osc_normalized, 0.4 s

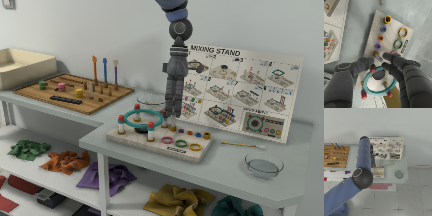R 817 -446 94, -21 -17 -96, -74 -61 27, 20, tips 0 -22 176, 15 21 178, -15 21 178. Base. Camera 133 -1138 518, 62 68 -40, 75 -66 3

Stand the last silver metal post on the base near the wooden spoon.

[-0.048, 0.336, 0.235, 0.006, -0.047, -0.396, 0.74, 0.000, 0.000, 0.000, 0.000, 0.000, 0.000, 0.000, 0.000, 0.000, 0.000, 0.000, 0.000]
